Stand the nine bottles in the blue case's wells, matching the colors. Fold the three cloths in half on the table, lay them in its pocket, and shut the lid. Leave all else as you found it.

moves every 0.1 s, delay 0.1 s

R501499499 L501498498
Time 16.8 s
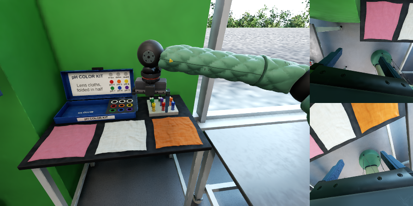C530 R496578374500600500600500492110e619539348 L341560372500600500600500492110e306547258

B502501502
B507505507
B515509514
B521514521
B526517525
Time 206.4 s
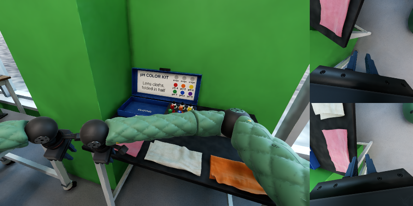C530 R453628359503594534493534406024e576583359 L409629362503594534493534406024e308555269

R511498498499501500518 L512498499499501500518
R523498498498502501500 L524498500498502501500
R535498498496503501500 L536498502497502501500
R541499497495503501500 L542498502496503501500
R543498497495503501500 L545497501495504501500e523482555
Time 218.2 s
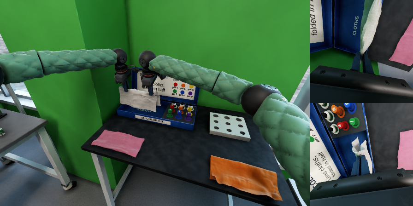C530 R495596448507598521469522408002e590558357 L457596460507598521469522407009e372531350

R507497517 L507497518
R506498512502500500500 L505497512502500500500
R504498506 L503497506
L501498500
hold
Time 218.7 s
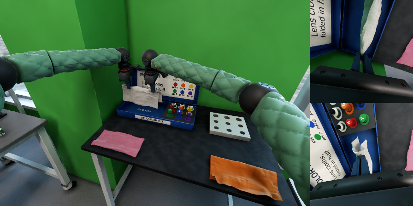C530 R498595454507597523469524408002e589557358 L459595467507597523469525408009e377533353

hold
hold
hold
hold
R503498498
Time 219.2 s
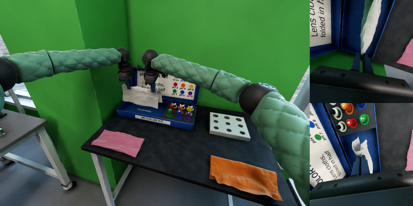C530 R498595454507597523469524408002e589557358 L459596467507597523469525408009e377533353

hold
L501498499
hold
hold
hold
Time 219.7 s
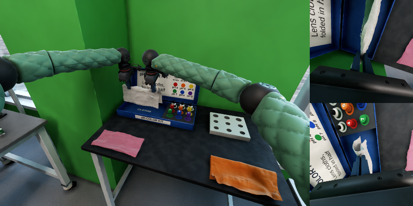C530 R498595454507597523469524408002e589557358 L459596467507597523469525408009e377533353

hold
hold
hold
hold
hold
R503501503500500499500 L502500503
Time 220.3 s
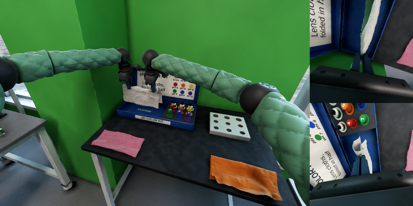C530 R498595454507597523469524408002e589557358 L459596467507597523469525408009e377533353

R505503508 L504503508
R506506513501500499500 L505506514501500500500
R507508517502500500500 L507508517502500500500
R507509518502500500500 L507508518502500500500e526513514
R508508518502500499500 L507507518502500500500e527513514
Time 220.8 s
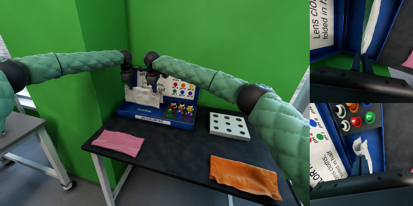C530 R501599461508597524469526408002e586558358 L462600475508597525469526409009e384536357

R508508517 L507507517502500499500e527514514
R507508517502500499500 L507508517
R507508518 L507507518502500500500
R508508518502500500500 L507507518
R507508518502500500500 L507507517502500500500
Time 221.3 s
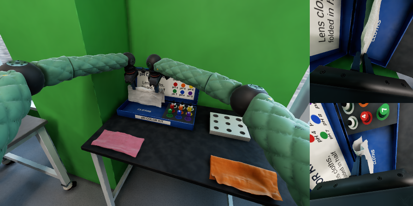C530 R504605472509596527469528409002e581560359 L466605485509596527469528409009e394540361

R508509517502500499500 L507508517
R507510516502500499500 L507508516502500500500
R506512513 L506511513502499500500
R503516506 L503515506
R501518499 L500517499501500500500e516516506
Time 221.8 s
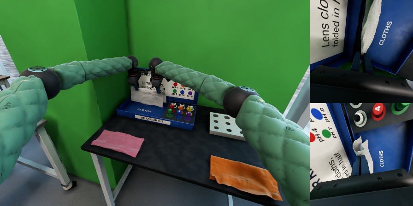C530 R507612480510595529469530410002e575562359 L468612493509595529470531410009e402546364

R498516491 L498517491
R497514485 L496513485499500500500
R496512482499500500500 L495511482
R495512482 L496511482499500501500
R495513482499500501500 L494513482499500501500
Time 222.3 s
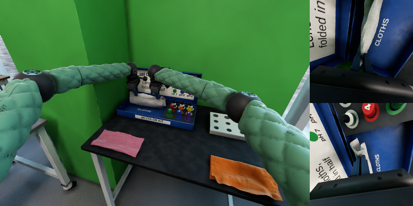C530 R504620473510595528470530410002e580567359 L466621486509595529469530410009e394548362

R496514483498500501500 L496514483
R496514484 L496514484498500501500
R495515483498500500500 L495514484498500501500e502512502
R496514484498500501500 L495513484498500501500e502511502
R496514483e495517499 L495513483498500501500e502512501
